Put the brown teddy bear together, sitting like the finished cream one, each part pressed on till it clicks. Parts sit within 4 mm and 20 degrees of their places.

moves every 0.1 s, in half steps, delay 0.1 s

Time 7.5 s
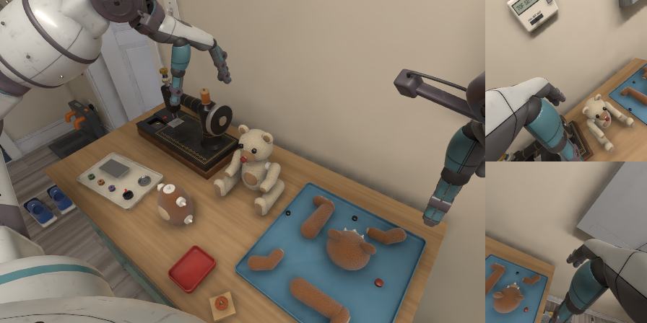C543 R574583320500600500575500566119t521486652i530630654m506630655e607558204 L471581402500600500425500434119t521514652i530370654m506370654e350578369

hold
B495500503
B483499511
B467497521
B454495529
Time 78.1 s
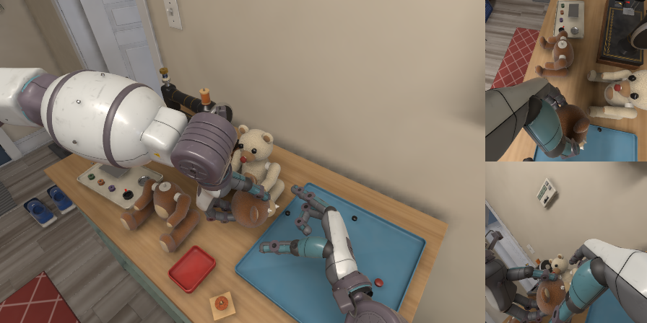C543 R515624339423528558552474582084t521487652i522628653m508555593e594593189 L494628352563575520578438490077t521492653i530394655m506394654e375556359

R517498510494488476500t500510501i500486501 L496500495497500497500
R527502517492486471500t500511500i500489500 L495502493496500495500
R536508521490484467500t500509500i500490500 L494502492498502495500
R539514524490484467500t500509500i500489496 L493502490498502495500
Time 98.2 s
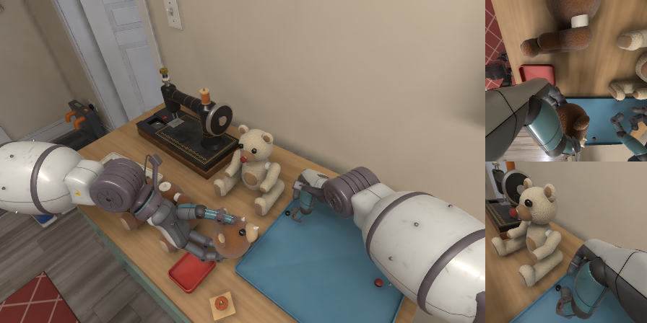C543 R528657372466594507526502597015t524533633i526583635m509554593e577575238 L482640339597519488520403512077t524489653i531391654m505392655e323590344

R495494493495534489500i500498500e476446519
R496498495494536487500t500502500e474458525
R494500496496536486500t500500499i500498499m500500499
R493508494496534486500t500501500i499500500m499500500
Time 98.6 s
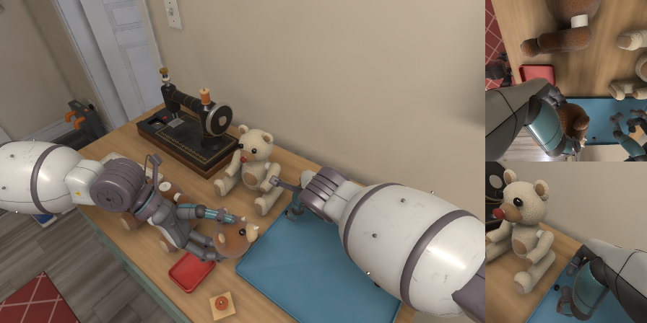C543 R527656371474596511547502588013t524534633i526581635m509554593e573567241 L482640339597519488520403512077t524489653i531391654m505392655e323590344

R497512497498526490500i500499500
R497516499498516495500t500502499i500498499m500500499e483492521
R499512498498508496500t500501500i500501500m500500501e489496514
hold
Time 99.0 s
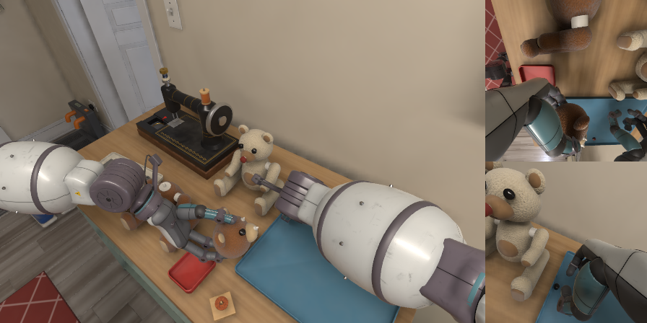C543 R527659371483598514564500577011t524536633i526579635m508554592e569565247 L482640339597519488521403512077t524489653i531391654m505392655e323590345

Rm500500501
Rt500501500i500499500
Ri500499500
Rt500503499i500497499m500500497
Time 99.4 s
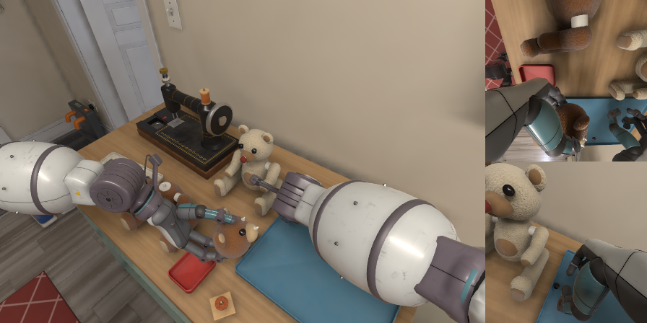C543 R527659371484598514564499577010t524536633i526580635m508554593e569565247 L482640339597519488520403512077t524489653i531391654m505392655e323590344

Rt500499500i500501500m500501500
Rt500501500i500499500m500500499
Rt500503499i500497499m500500497
Rt501505498i501495498
Rt500500501i500500501m500500502
Rt500498501m500500503
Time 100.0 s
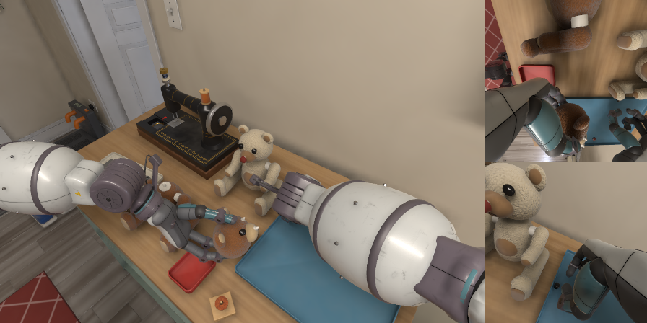C543 R527659371484598514564499577005t525540632i527576633m508554589e569565247 L482640339597519488520403512077t524489653i531391654m505392655e323590344

hold
Rm500500501
hold
hold
R493508505492500492500
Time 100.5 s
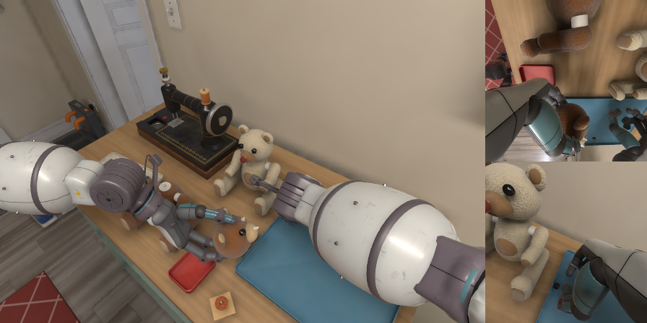C543 R527659371484598514564499577008t524538633i526579636m508554593e569565247 L482640339597519488520403512077t524489653i531391654m505392655e323590344

R489516509485500485500
R483522512480500480500e458502553
R483526512481500478500e465522550
R488530507487500486500
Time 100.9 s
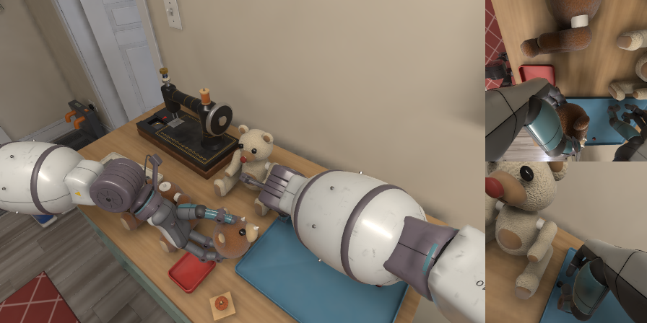C543 R525663372495600503564501577008t524538633i526579636m508554593e563565254 L482640339597519488520403512077t524489653i531391654m505392655e323590345

R495528502495500493500
R500522500e501520506
R500514500e506522499
R500508500e507516497 Lt505447487m500519497
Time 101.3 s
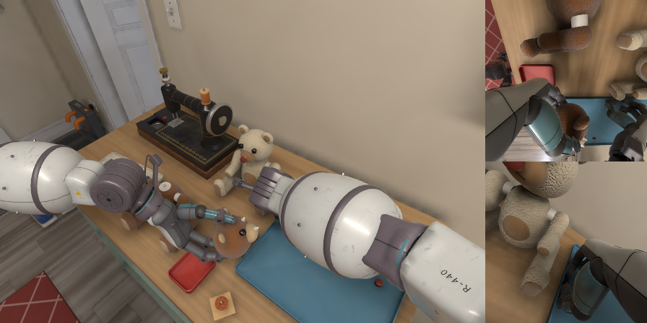C543 R524668372500600499564501577008t524538633i526578635m508554593e561571259 L482640339597519488521403512077t524489653i531391654m505392655e323590345

Re504508498
hold
hold
R500502500
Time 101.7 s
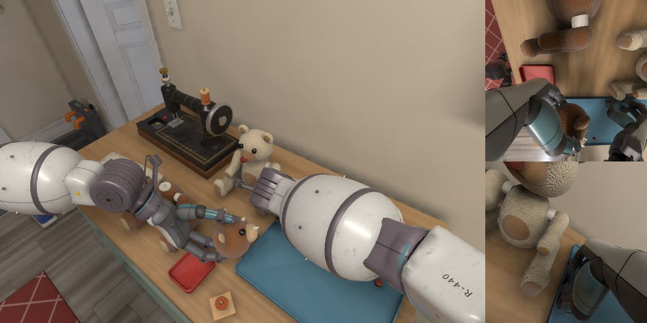C543 R524668373500600500564500577008t524538633i526578634m508554593e561571259 L482640339597519488520403512077t525489654i530391654m505392655e323590344

R500498500t500502500i500500501
Rt500505500i500496501
hold
Rt500504500i501495500
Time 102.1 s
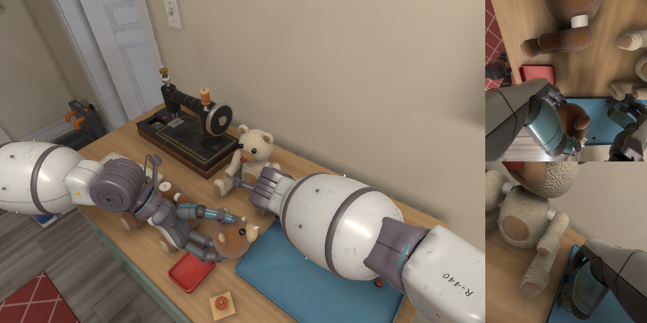C543 R524668373500600499564501577004t524540633i526576635m508554593e561571259 L482640339597519488520403512077t525489654i530391654m505392655e323590344

Rt500503500i501495500
Ri501495500
Rt500498500i499500500
Rt500500499i500499499m500500499
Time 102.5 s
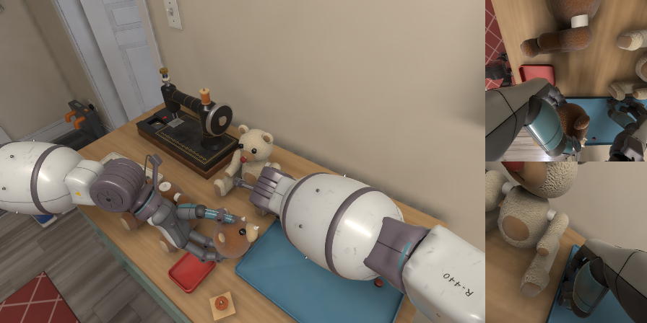C543 R524668373500600499564501577000t524543633i527572636m509554593e561571258 L482640339597519488520403512077t525489654i530391654m505392655e323590344

Rt500502498i500498498m500500497
Rm500499496
Rt500503499i500497499m500500496
Rm500500496 Lt503447487
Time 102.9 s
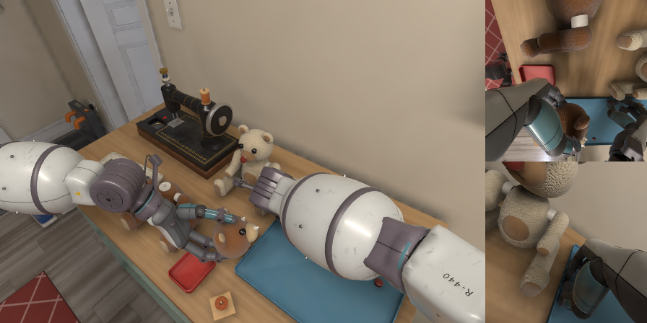C543 R524668372500600499564501577000t524543632i527572635m509554589e561571259 L482640339597519488520403512077t525489654i530391654m505392655e323590344

Rm500500497
R500498500m500500497
R500490500m500501498
R500476500t501503499
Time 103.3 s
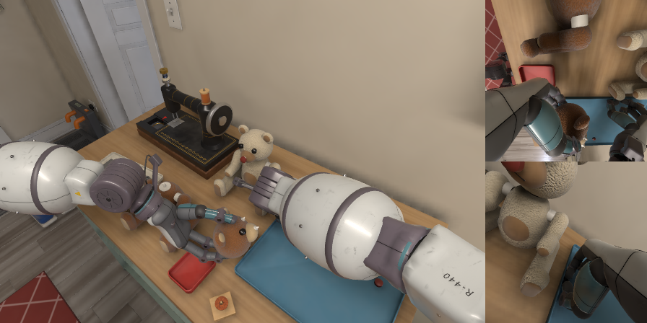C543 R524667372500600499564501577000t524543632i527571635m509554585e561571258 L482640339597519488520403512077t525489654i530391654m504392655e323590344

R498438496t501503499i501497499m500501499e501464487
R495400493501498502500t501504499i501496499m500500498e504444474
R493382490500486511500i501496498m500500497e521448454 Lt502447487m502518497
R491390484498472521500t500505498i500495498m500500496e535466441
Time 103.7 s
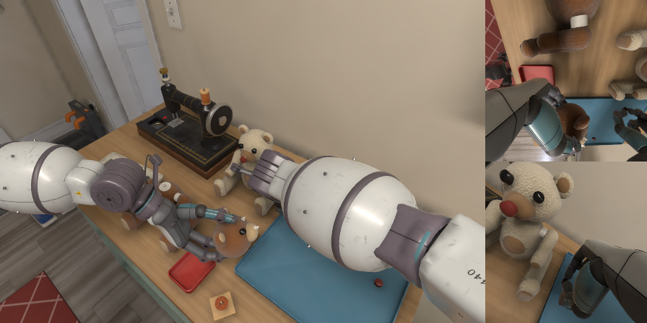C543 R523649371497600500561502579000t525544633i528570635m509555583e563562253 L482640339597519487520403512077t525489654i530391654m505392655e323590344

R492408482499464527500t500506498
R489426481499460529500i501495498m500501497
R487442481500458530500t501506498
R486450482498458531500
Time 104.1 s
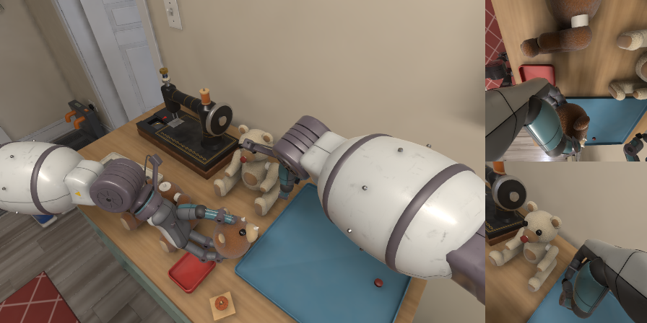C543 R520633367481598497539511592000t524544633i527571636m509555579e570561243 L482640339597519488520403512077t524489653i531391654m505392655e323590344

R483458481498460531500
R480466480499460533500e528554479
R482474479501458532500
R480478478500458530500
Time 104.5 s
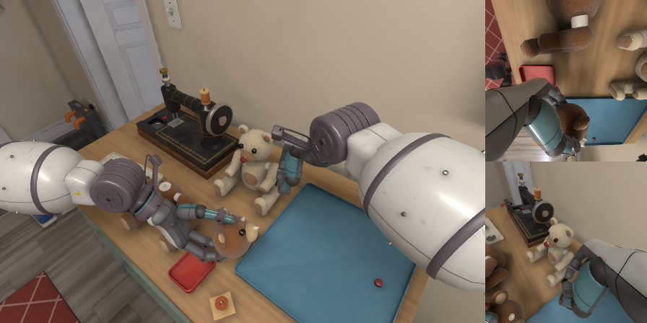C543 R515624363463592488507516599000t524544633i527571636m509556579e577571237 L482640339597519488520403512077t524489653i531391654m505392655e323590344

R477486477498460531500
R472492477498460531500
R469502474498458531500
R463510470498458531500e491572524
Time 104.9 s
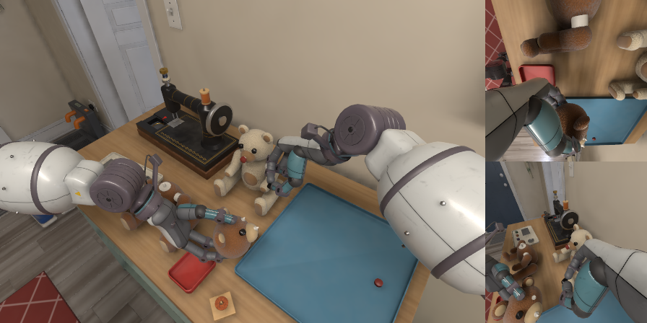C543 R509621356449582473470513595000t524544633i527571636m509556579e578589239 L482640339597519488521403512077t524489653i531391654m505392655e323590344

R453528464497464528500e491570515
R447540460499470522500e493564510
R452542465499482513500
R468534477498494505500
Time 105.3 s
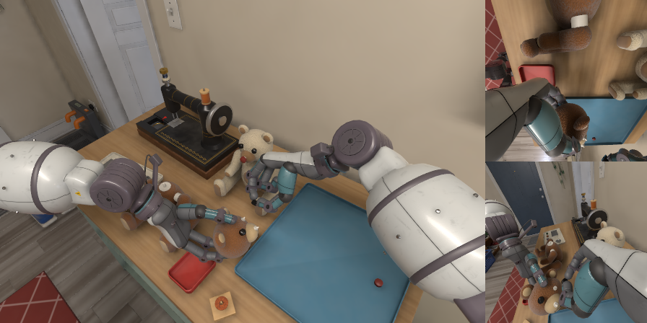C543 R499627348444574462450507586000t524544633i527571636m509556579e577601241 L482640339597519488521403512077t524489653i531391654m505392655e323590345

R484518488
Rt501504498i501496498
Rt500502499i500497499m500500501
Rm500499503
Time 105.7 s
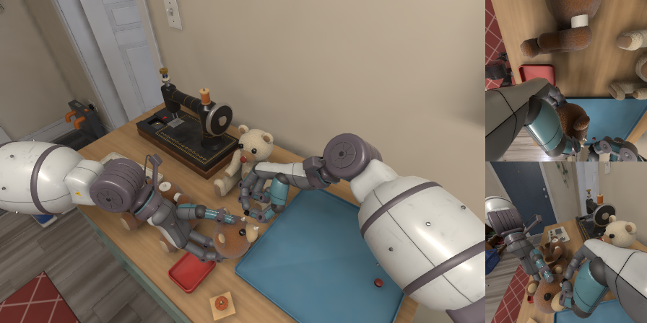C543 R497629347444573461450507586000t524544633i528571636m509556579e578603240 L482640339597519488520403512077t524489653i531391654m505392655e323590344

Rm500499504
R499506503498498501500t501502499
R497510503496498502500
R496510502
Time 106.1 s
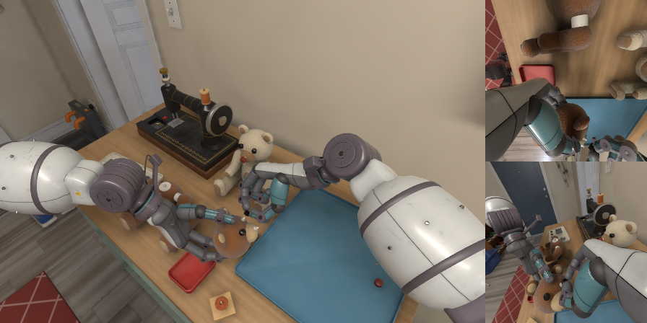C543 R496630347444573460449508586000t524544633i527570636m509555583e577603240 L482640339597519488520403512077t524489653i531391654m505392655e323590345

R497506499498500501500
R497506497
R497506497
R497506497
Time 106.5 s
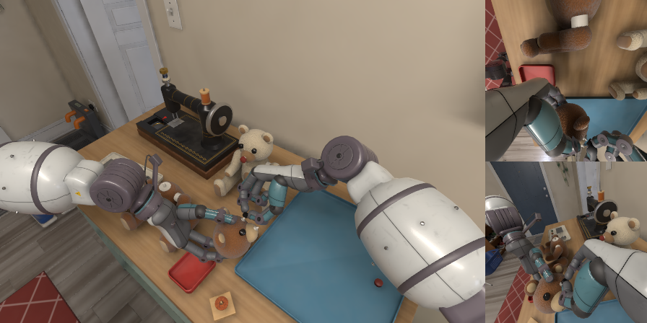C543 R495632347444572459449508585000t525544633i527570636m509555583e577605241 L482640339597519488520403512077t524489653i531391654m505392655e323590345

R497504497
R497504497
R497504497
hold
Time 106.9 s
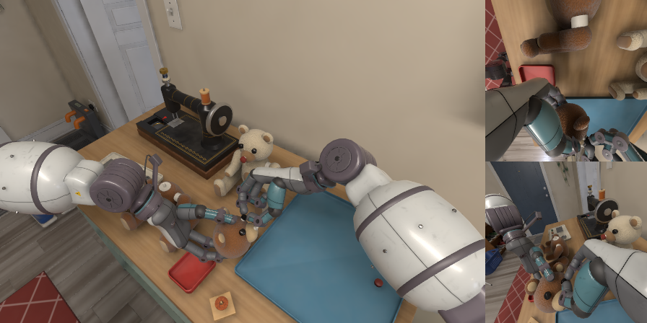C543 R495633346444572459449508585000t525544633i527570636m509555583e577605241 L482640339597519488520403512077t524489653i531391654m505392655e323590344

hold
Rt500503499m500500501
Rt500501500i500499500
Rt500499500i500501500m500500499
Rm500500499
Rt500498500i500502500
Rt500498500
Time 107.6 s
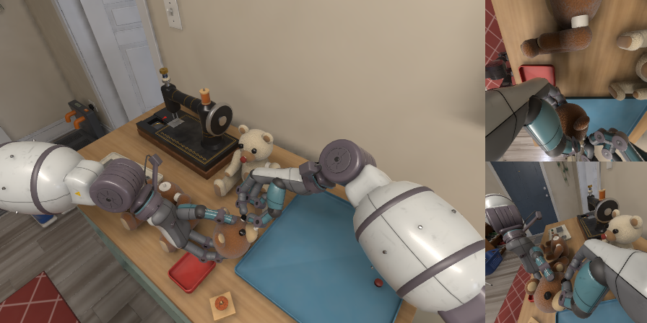C543 R495633346444572459449508585000t525543633i527571636m509555582e577605241 L482640339597519488520403512077t524489653i531391654m505392655e323590344

Rt500496500i499504500
Ri499505500m500500502
Rt500498500m500499506
Rt499500500m500500507
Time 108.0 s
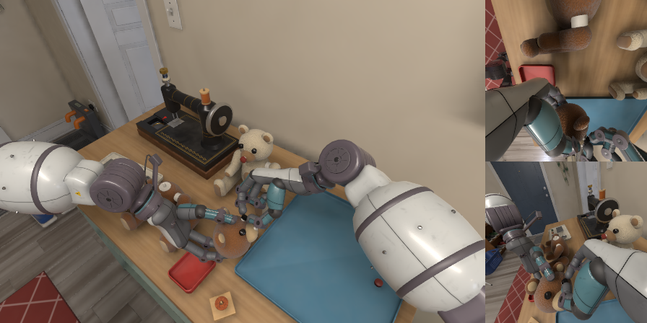C543 R495633346444572459449508585005t525539633i526575636m509555583e577605241 L482640339597519488520403512077t524489653i531391654m505392655e323590345

R500498500m500500507
R506492504t500501500m500500505
R510484507m500500503
R507484506499498498500
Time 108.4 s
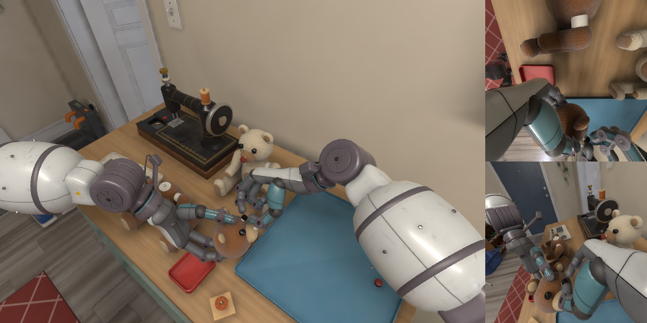C543 R495632346444572459449508585005t524540633i526577636m509554591e577605241 L482640339597519488520403512077t524489653i531391654m505392655e323590345

R503490501t500502500i500498500m500500501
Rt500505500i501494500
R499500498
R499502498t500504500i501494500
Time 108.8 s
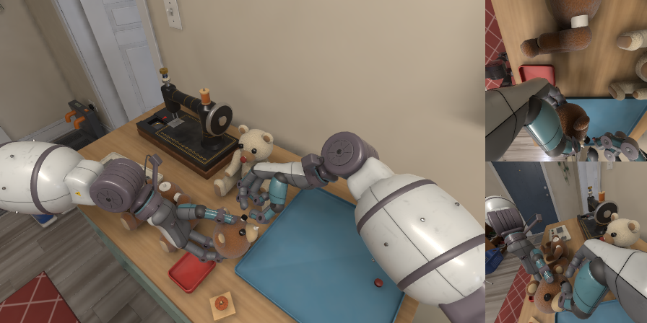C543 R496630347445572458448509585002t524542633i526575636m509554593e577604242 L482640339597519488520403512077t524489653i531391654m505392655e323590345

R499504498t500503500i501494500
R497504499t500503500i501494500
R497504499t500504500
R497506497t500504500 L503496501
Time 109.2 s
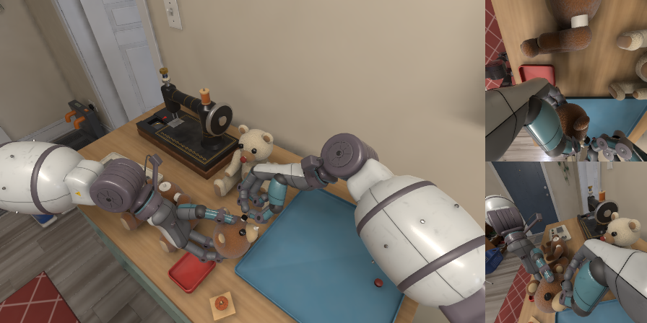C543 R496631346445572458448509585000t524546634i528567636m509554593e577604241 L482640339597519488520403512077t524489653i531391654m505392655e323590345

R493508494t500504500e503496497 L506492504
R492510492t500501499i500498499m500500499 L510488507t505447487
R490514491t500503498i500496498m500500497 L511484510
R485518491t501504498i501495498m500499496 L514482511
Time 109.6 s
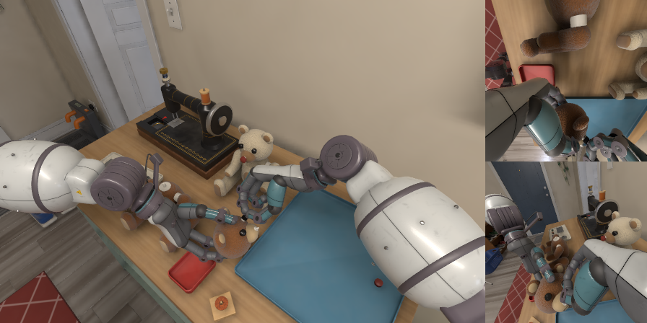C543 R495631346444572459448509585000t524549633i528565635m509554593e577604241 L483640339597520487521403512077t522487653i531390654m505390655e324590345

R484522488m500500496 L515480513t503452488i499541495m501524497
R481522487m500500496 L516478512
R481522487m500500496 L516478512
Ri500496500m500500496
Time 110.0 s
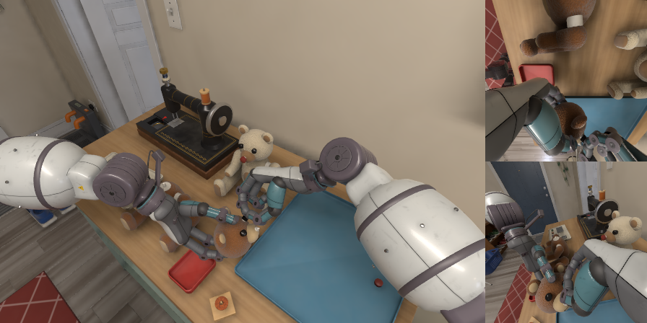C543 R495632346444572459449509585000t524549631i529564633m509554588e577604240 L483639340597521487523403513077t519483653i530386654m505386655e325589346

hold
Rm500500496
hold
Rm500500496
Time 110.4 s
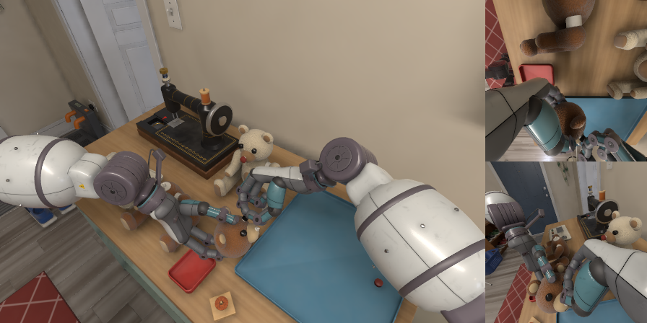C543 R495632346444572459449509585000t524548631i529564633m509554583e577604240 L484638341597521487523404513077t518482653i530385654m505385655e325588346

R486516493 L508490503
R493508499 L501500497
R502498504m500502499 L496506495
R510488509 L493508494
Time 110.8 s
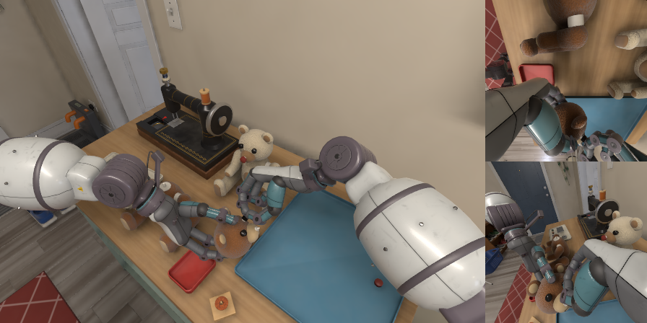C543 R495631346444572458448509585000t524548632i529564634m509554580e577604241 L483639340597520487522403512077t521485653i531387654m505388655e325589345

R527476512t500500499i499501499m500501502 L494508496t504451488i498539495m501523496
R546468515502500499500t500493500i498510500m500499508e501478502
R578474507503504492500t500488501i498516501m500500510e512472482 L500500500502502499500
R607486494507508486500t500488501i498514501m500499510e524472461 L504498500505504498500
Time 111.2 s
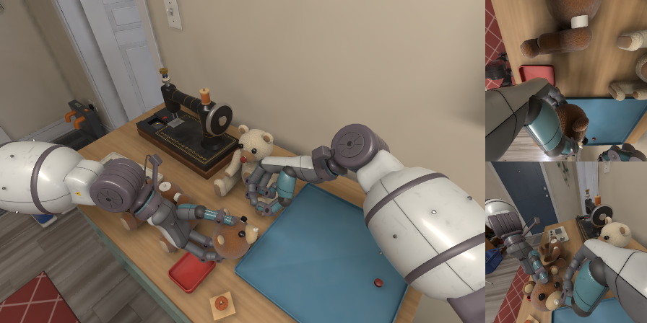C543 R505626349446574460449509586000t524543633i527572635m509555586e578600241 L482640339597519487520403511077t520489653i530391655m505391655e323590344

R621504477510512478500e535474436 L514496502510506493500t504448487i499536495m501519497
R617524464514516472500t500497500m500500504e542476416 L527492506514508492500
R611536455515518469500i500501500m500500502e542480407 L537488510516510491500
R606544453514518468500e538484402 L542486512517512490500
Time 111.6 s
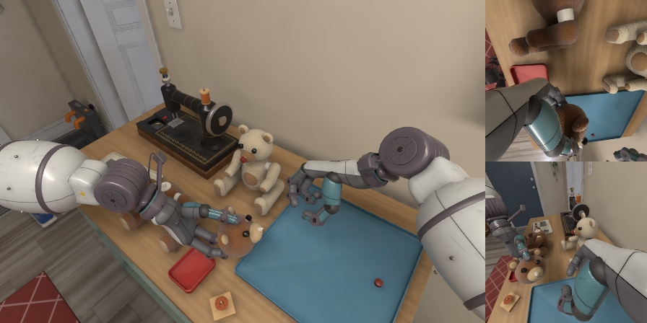C543 R527629344455584471459510591011t524536633i526580635m509554592e584597229 L486639340597516484516401503077t520488653i531391655m505391655e325589346

R603552450514518468500e533490402 L548486514519512489500e536494523
R597554448516518467500e529492402 L552482514519512489500e543494527
R594560445515518465500e525498397 L555484515521512488500
R591562444517518464500e519500400 L557480516523514488500
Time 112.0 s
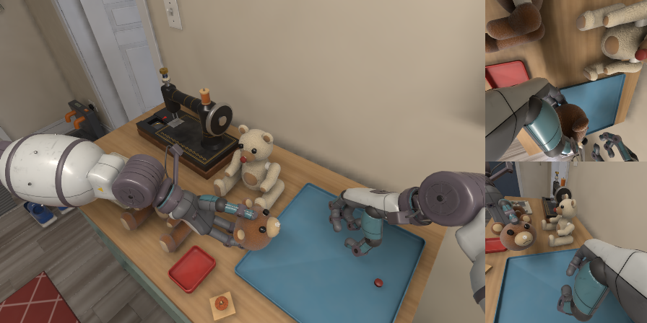C543 R552643332476596487476507597011t524536633i526581635m509554593e592594203 L498635343596510475507401486077t520488653i531391655m505391655e335587352

R588568446517520464500e514504407 L556480519523514488500
R579570450516520467500e510508413 L554482518523514488500
R554558463511514475500 L541488513521512488500
R530540478505506487500 L523494507516508491500
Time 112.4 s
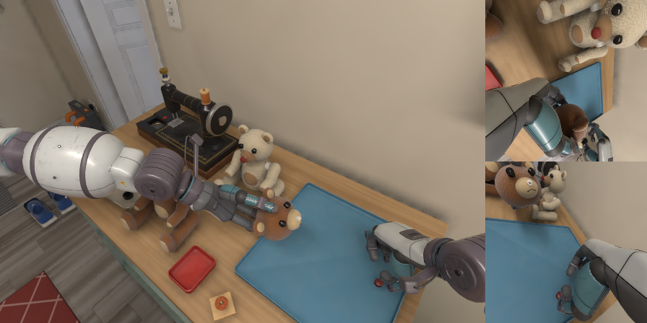C543 R570657322497600499490501600011t524536633i526581635m509554593e594596185 L509631346594507466496405469077t520488653i531391655m505391655e345585357

R512520493502502495500 L507496506507504495500
hold
L499500498500500500500
hold
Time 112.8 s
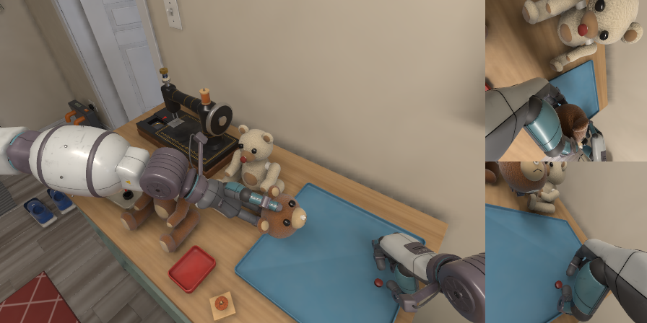C543 R571659321500600500491500600011t524536633i526581635m509554593e594597183 L510631346593506464493406466077t520488653i531391655m505391655e345585357

L500500500t503448487
hold
hold
hold
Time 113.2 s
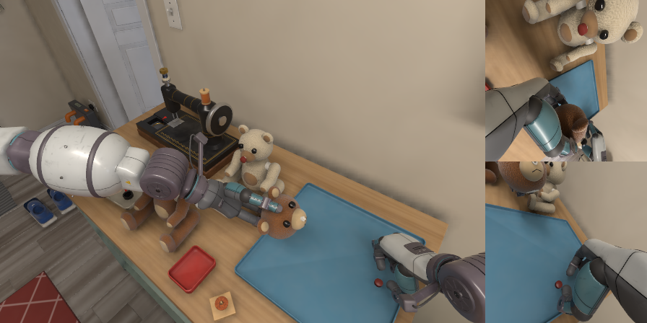C543 R571659321500600500491500600011t524536633i526581635m509554593e594597184 L510631346593506464494406466077t518488653i531391655m505391655e345585357

R500498500
hold
hold
R498500501
Lt507449488m501520497
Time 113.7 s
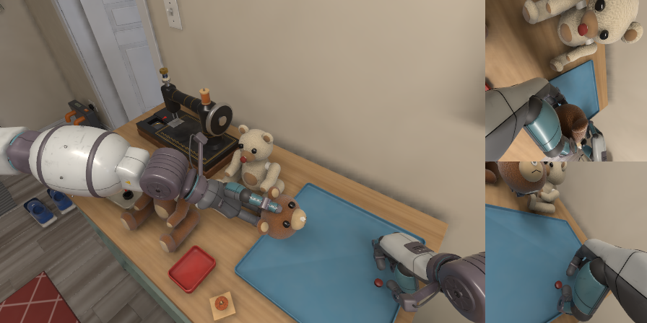C543 R571659321500600500491500600011t524536633i526581635m509554593e594597184 L510631346593506464494406466077t517488653i531391655m505391655e345585357

hold
R500506500
R498516501
R496526502 Lt506448487
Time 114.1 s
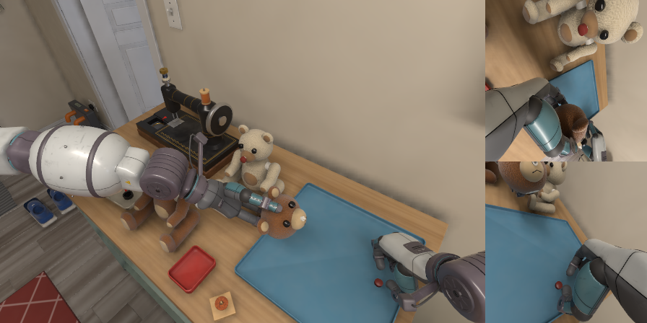C543 R571659322500600500491500600011t524536633i526581635m509554593e594597184 L510631346593506464494406466077t518488653i531391655m505391655e345585357

R496532502
R496530502
R498524501
R500518500e500500500
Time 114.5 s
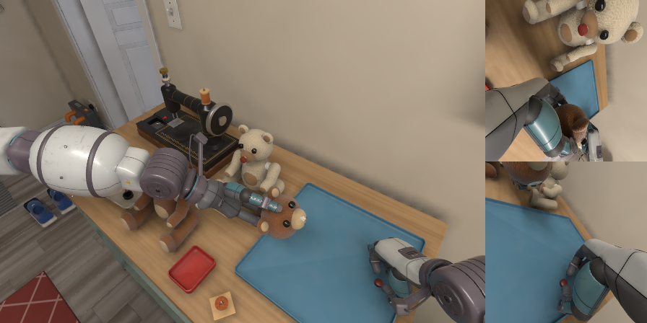C543 R570666322500600500491500600011t524536633i526581635m509554593e594601185 L510631346593506464494406466077t518488653i531391655m505391655e345585357

R500514500
R500508500
hold
hold
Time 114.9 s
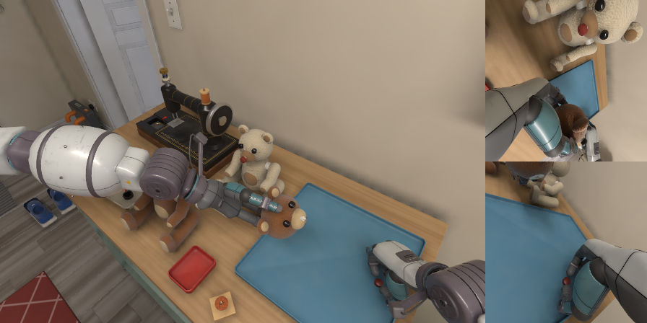C543 R571668322500600500491500600011t524536633i526580635m509554593e594600185 L510631346593506464494406466077t518488653i531391655m505391655e345585357

R500502500
R500498500t500502500i500499501
Rt500505500i500496501
R500498500i500495500
Ri501495500
